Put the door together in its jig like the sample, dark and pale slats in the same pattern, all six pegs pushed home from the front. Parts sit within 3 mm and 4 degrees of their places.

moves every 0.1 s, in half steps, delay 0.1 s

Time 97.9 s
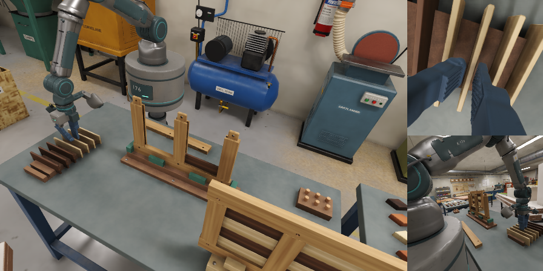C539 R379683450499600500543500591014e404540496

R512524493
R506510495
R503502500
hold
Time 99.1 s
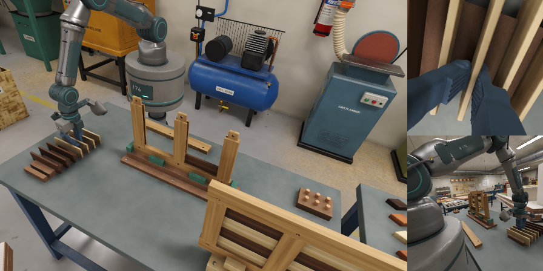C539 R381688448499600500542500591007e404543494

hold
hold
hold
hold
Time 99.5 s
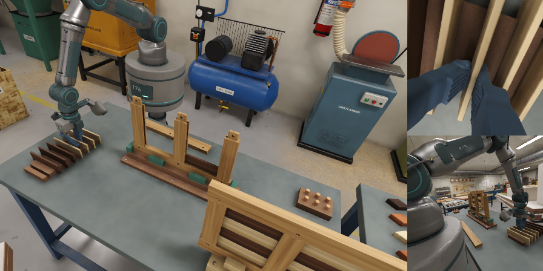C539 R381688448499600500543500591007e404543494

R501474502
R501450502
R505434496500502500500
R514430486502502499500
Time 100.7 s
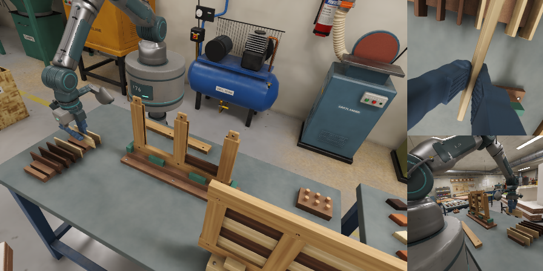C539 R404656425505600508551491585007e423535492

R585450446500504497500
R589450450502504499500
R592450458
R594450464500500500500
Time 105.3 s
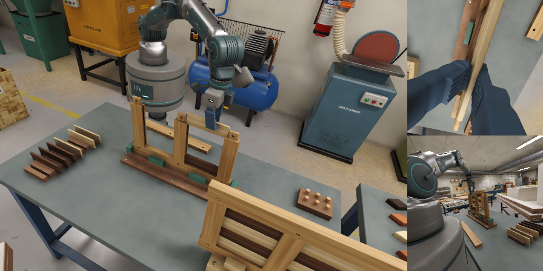C539 R521617407499600501542500591007e482543493

R498524504
R498552504
R498578504
R498588504
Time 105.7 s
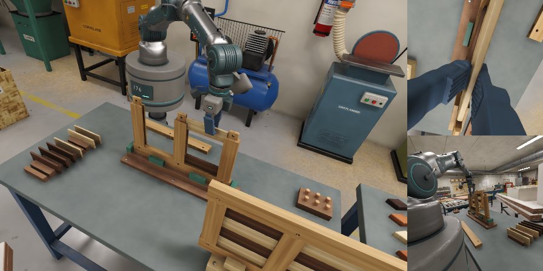C539 R521627406499600501542500591007e483546491

R498596504
R500590503
R498574504
R498552504
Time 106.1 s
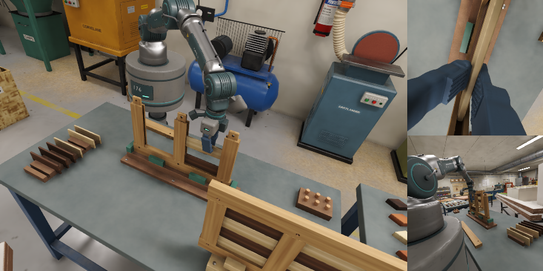C539 R521645406499600501542500591007e484551489

R498534504
R500522503
R500510503
hold
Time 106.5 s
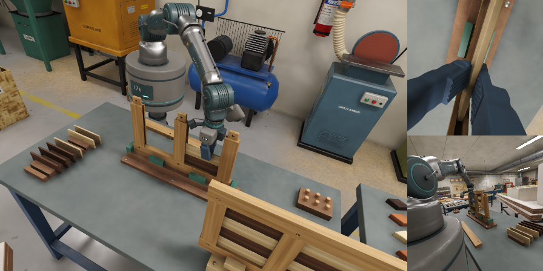C539 R521653406499600501542500591007e485556488

hold
R498496504500500500510
R498496504500500500507
hold
hold
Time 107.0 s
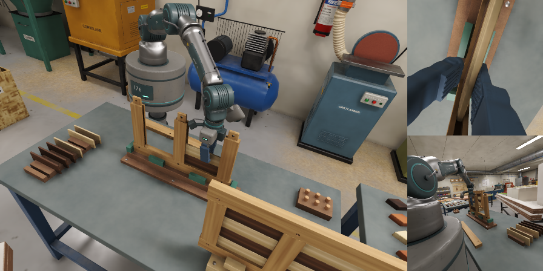C539 R521653407499600501542500591016e485555488

R498486504
R499468506
R499444506
R499422506
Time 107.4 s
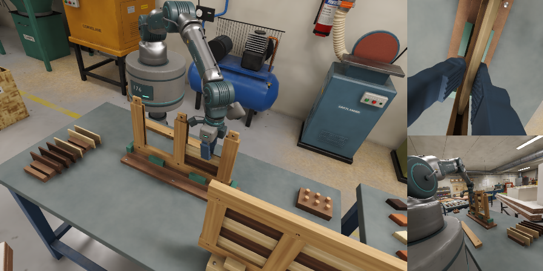C539 R521647407499600501542500591014e484552489

R493420501
R482438497
R457466489502502499500
R427488480505502496500
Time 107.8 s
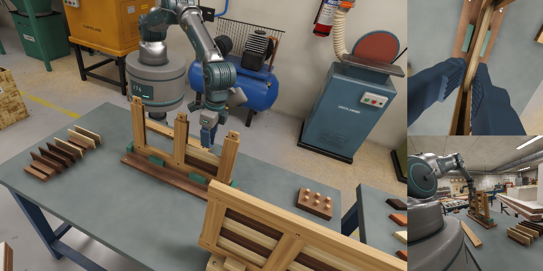C539 R517634406499600501543500590014e481547490

R403500476505502496500
R393504477505502496500
R392502482503502495500
R392500488503502495500
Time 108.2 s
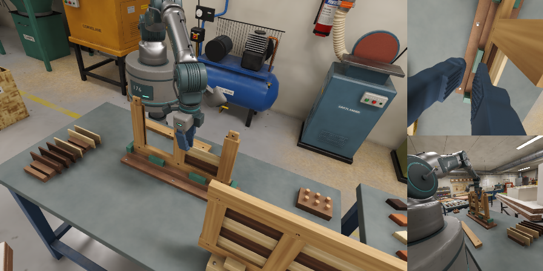C539 R496636400503600504544495590014e469546486

R390500492503502497500
R391504497504502499500
R391508499
R389512503502500499500
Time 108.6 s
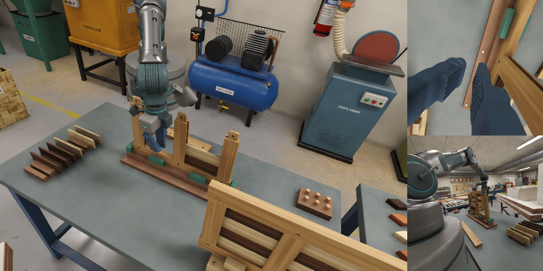C539 R473637398505600507545491589014e457545484

R390514508502500499500
R391518509
R392522511
R392526514
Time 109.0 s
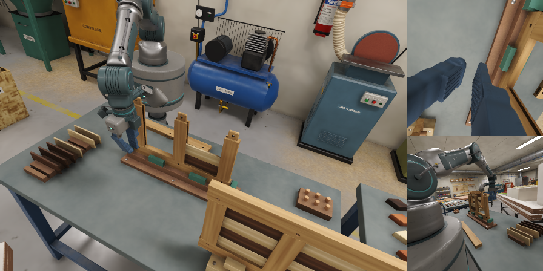C539 R450641399506599508545490589014e445544484

R395530517
R396532518
R397534520500498503500
R397536520
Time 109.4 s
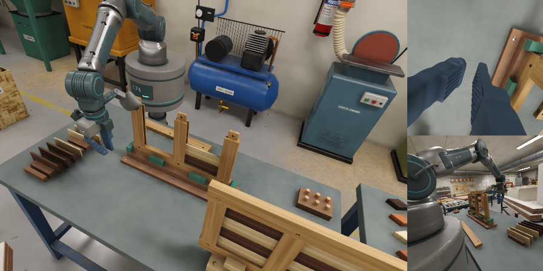C539 R430648402506600508545490589014e437545484

R397538523
R398538524498500504500
R399536526
R399536526497500503500
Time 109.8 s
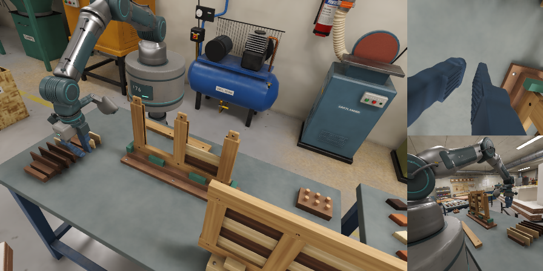C539 R409656406504600507544491589014e426548484

R398536527497500503500
R399536529495498504500
R400536530495498504500
R400534530495500504500
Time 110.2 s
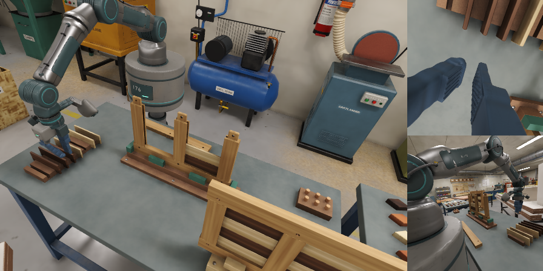C539 R385666412503600505543494590014e412553486

R399532529495500504500
R400532530494498505500
R415530529494498505500
R438524522495500504500
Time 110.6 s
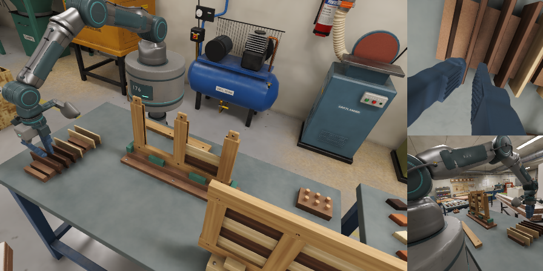C539 R364673418500600501542499591014e401557489

R463516515
R484506506
hold
hold
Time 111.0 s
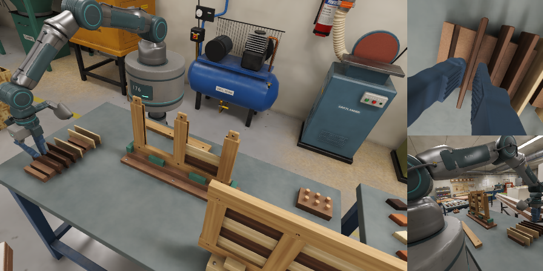C539 R359675420500600500543500590014e398559490

hold
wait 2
R506496501
hold
hold
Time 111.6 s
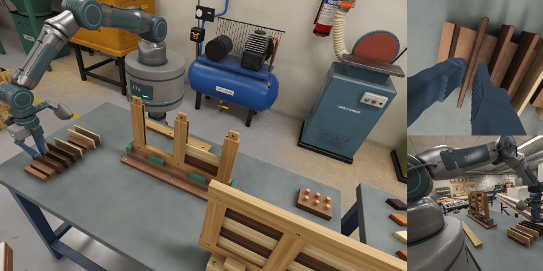C539 R359675419500600500543500590014e398559489

R501498502
hold
R503500500
R509512498
R517530496
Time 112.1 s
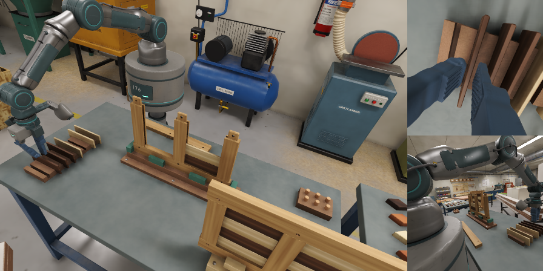C539 R360676419500600500543500590014e398560489

R523544494
R525546492
R519536492
R514524491
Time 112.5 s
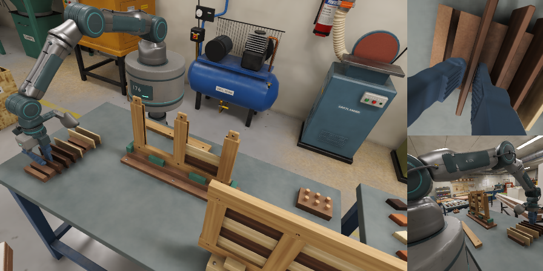C539 R364685417500600501543500590014e400565487

R507512496
hold
hold
R501496502498500501486
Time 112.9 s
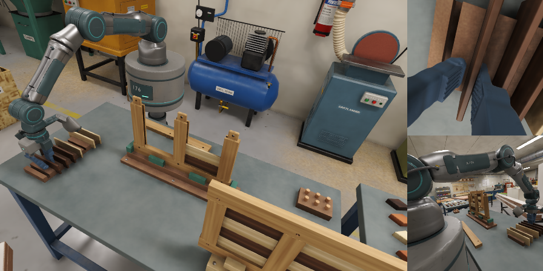C539 R365688416499600500543500590014e400568486

hold
hold
hold
hold
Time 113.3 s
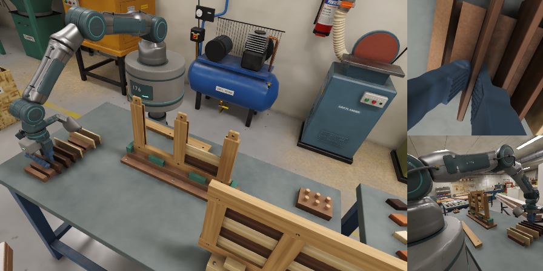C539 R365688416499600500543501590007e401568486

hold
R501474502
R504450502
R510432500
R522428498502500499500
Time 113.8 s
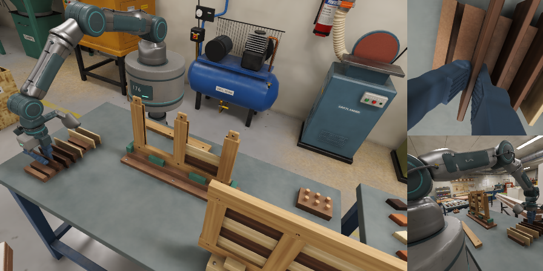C539 R366680416499600499543501590007e402561487

R548424492504500499500
R572426487506500498500
R591430485506498498500
R595436484506498498500
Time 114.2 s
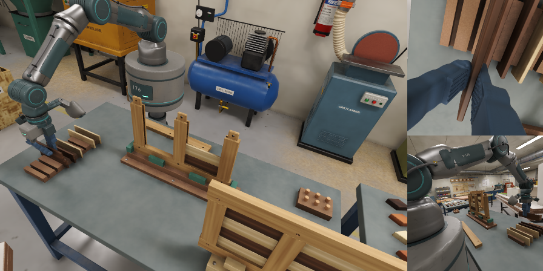C539 R379665413500600502542498591007e410551487

R598440484507500499500
R598440484
R597442485503500500500
R598442487503500500500
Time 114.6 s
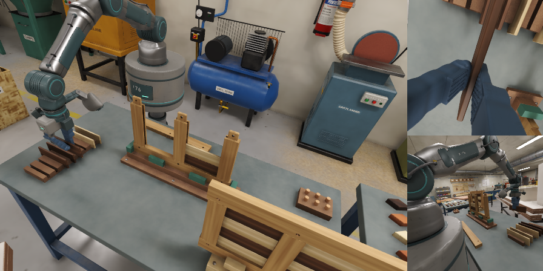C539 R400653410499600506542495590007e422543487

R598444487
R598444487502498499500
R599444488502498499500
R600446490502500499500
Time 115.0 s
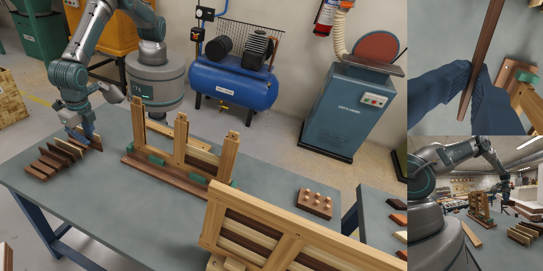C539 R421641406499600507542494591007e433538488

R600446490502500499500
R599446491502500499500
R599446494
R600446495500500500500
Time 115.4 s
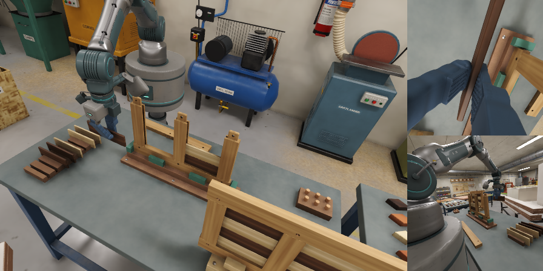C539 R442630404499600508542493590007e444535489

R601446497
R601448497500500500500
R601448500500500500500
R601448500498500501500
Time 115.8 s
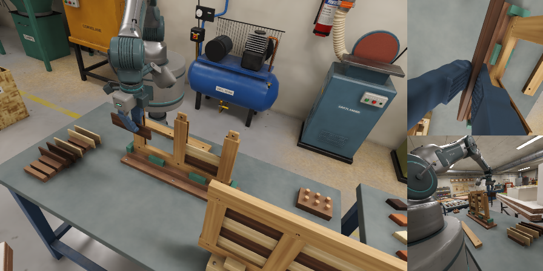C539 R461621403498600508542493590007e452534490

R601448503
R602450504497500500500
R602452507494500499500
R603454509
